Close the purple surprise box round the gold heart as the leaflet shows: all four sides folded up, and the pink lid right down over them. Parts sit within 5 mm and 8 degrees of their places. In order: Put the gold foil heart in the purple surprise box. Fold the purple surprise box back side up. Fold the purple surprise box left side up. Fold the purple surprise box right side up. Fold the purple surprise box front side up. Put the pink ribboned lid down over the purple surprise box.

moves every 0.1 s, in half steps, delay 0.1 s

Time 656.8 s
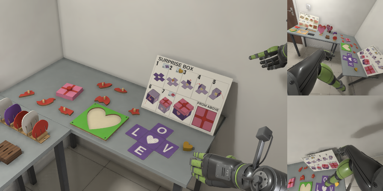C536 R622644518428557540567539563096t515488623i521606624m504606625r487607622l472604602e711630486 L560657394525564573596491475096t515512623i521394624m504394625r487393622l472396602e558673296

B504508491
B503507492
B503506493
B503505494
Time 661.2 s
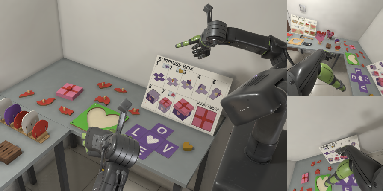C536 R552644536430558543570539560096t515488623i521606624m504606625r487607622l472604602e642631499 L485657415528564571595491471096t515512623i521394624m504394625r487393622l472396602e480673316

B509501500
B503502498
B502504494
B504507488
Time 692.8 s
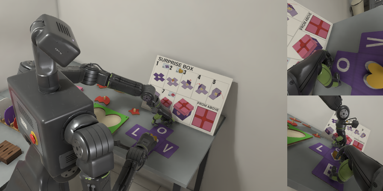C536 R515759509501586551545454576013t517527606i517567608m507543574r490540566l479539560e480738394 L539762548489599497402488485024t516479606i516423608m506457575r490460566l479461559e447692554

L495496488
Rt500499500 L496490491i501507499
L497482494i501507498
L497474494i501508498
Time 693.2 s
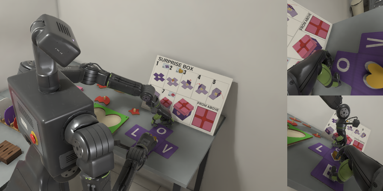C536 R515759509501586551546455576014t518526606i517567608m507543574r490540566l479539560e480738395 L538762547488599497402488485024t516479606i516423609m506457575r490460566l479461559e447692554

L492468489
Rt499500501 L490462485i501508498
L487456481i500502499
Rt498500501 L484454480i500497500
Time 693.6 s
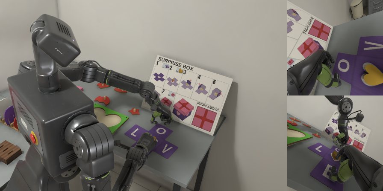C536 R515759509501586551546454576014t518526606i517567608m507543574r490540566l479539560e480738395 L537756545488599497402488485020t516479606i517431607m506457575r490460566l479461559e445690557

Rt498499501 L481458473498500499500i499496501
L476462468e486480517
Rt498499500 L473470462
L470478460i500499500
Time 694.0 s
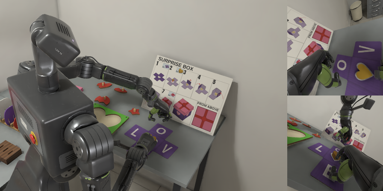C536 R515759509501586551546454576014t518526607i517567608m507543574r490540566l479539560e480738395 L533747540489599496402488485021t516479606i517428608m506457575r490460566l479461559e442686560

Rt498499500 L467490456
L469498457
L471508458t500501500
Rt498499500 L473512462
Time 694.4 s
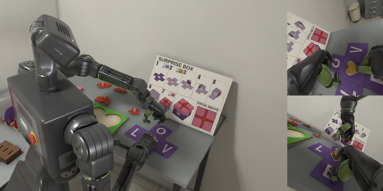C536 R515759509501586551546454576014t518526606i517567608m507543574r490540566l479539560e480738395 L526745531488599496402488485022t516479606i517427608m506457575r490460566l479461559e439686562

L478518469
Rt497499500 L483518477
L489514482
L492508489
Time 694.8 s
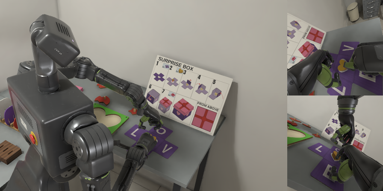C536 R515759509501586551546454576014t517526606i517567608m507543574r490540566l479539560e480738395 L521748525488599496402488485023t516480606i517427608m506457575r490460566l479461559e437689562

hold
L501494503
L509474512
Rt498500501 L515454522
